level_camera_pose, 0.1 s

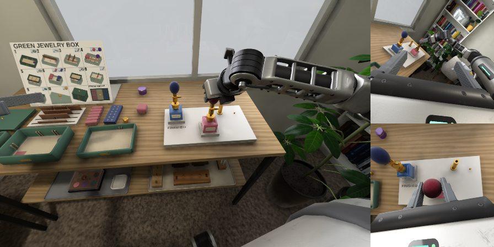R 98 307 423, -15 79 59, 97 -1 25, 38. L -308 168 217, 92 7 39, 39 -42 -82, 110. Camera 1253, 0 72 69, 100 0 0
R524577356485579559597499525038 L423542304592507539539458418110

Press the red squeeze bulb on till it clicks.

R524577356485579559597499525028
